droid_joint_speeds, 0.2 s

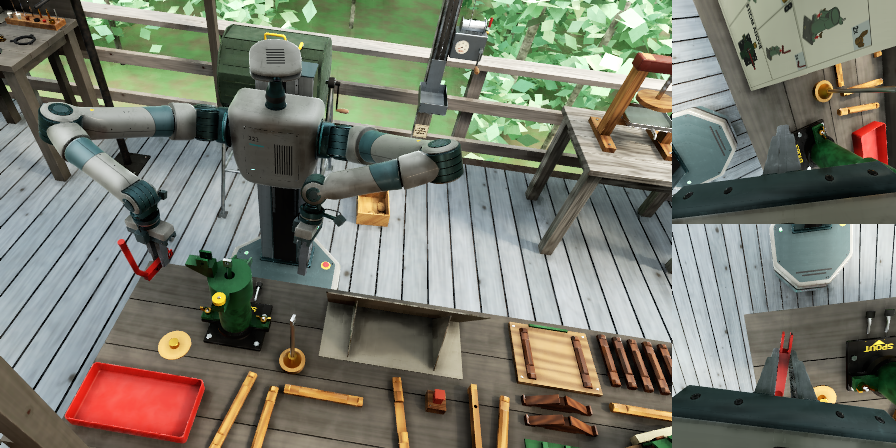R joints 117 47 -115 118 -76 78 -100, 525 -246 127, -1 0 -100, 25 97 0, 18. L joints 127 43 -118 136 -93 67 -8, 508 180 165, 34 -5 -94, 93 -14 34, 0. Torso joints 607. Base. Camera 1307 310 1206, -69 -4 -72, -14 99 8

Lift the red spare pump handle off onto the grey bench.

[-0.25, 0.28, -0.18, 0.10, -0.38, -0.16, -0.75, 0.99, 0.00, 0.00, 0.00, 0.00, 0.00, 0.00, 0.00, 1.00, -0.001, 0.000, 0.000, 0.00]
